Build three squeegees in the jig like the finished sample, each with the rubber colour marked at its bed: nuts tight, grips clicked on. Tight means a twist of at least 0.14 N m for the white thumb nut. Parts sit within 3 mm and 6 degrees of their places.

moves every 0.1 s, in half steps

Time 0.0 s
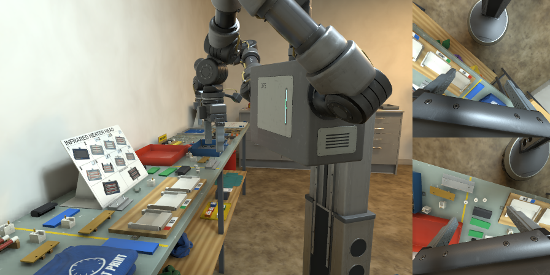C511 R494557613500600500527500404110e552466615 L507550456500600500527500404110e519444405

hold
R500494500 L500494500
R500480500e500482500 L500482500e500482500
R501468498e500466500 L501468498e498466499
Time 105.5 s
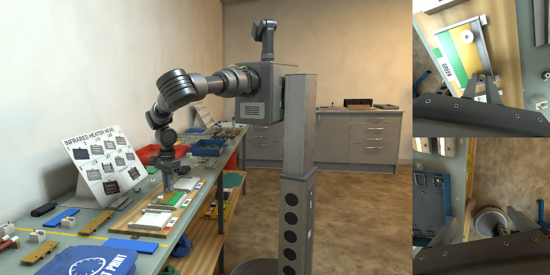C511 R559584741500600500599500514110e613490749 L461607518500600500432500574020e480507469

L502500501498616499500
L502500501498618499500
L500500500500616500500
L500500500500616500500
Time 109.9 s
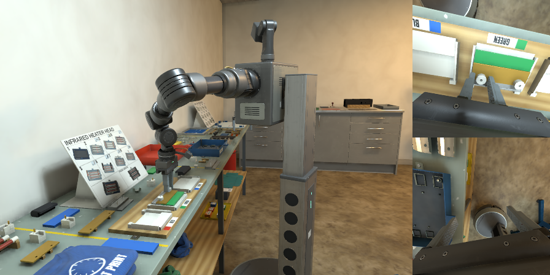C511 R559584741500600500599500514110e613491749 L462607519500600500481500402022e479507469

L500500500500458500500
L500500500500484500500
hold
L500500500500500500493
L500500500500500500504
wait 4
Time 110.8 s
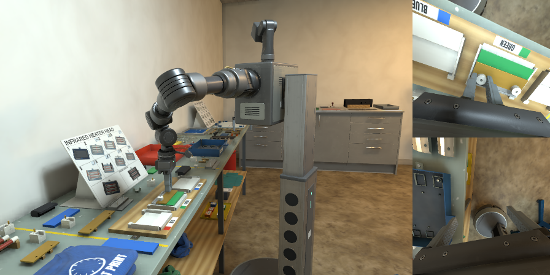C511 R559584741500600500599500514110e613491749 L462607519500600500493500400021e479507469

L500500500500524500500
L500500500500550500500
L500500500500578500500
L500500500500596500500
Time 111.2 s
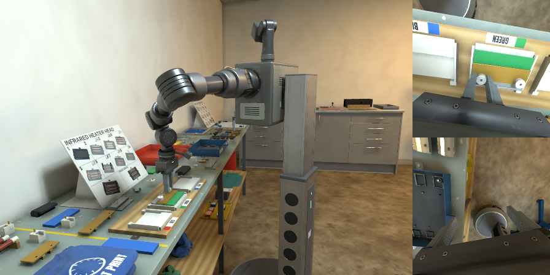C511 R559584741500600500599500514110e613491749 L462607519500600500462500407021e479507469

L500500500500606500500
L500500500500610500500
L500500500500610500500
L500500500500608500500
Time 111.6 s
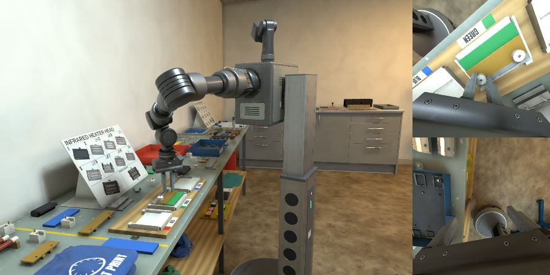C511 R559584741500600500599500514110e613491749 L462607519500600500408500460021e479506469

L500500500500608500500
L500498500500610500500
L500498500500610500500
L500500500500610500500
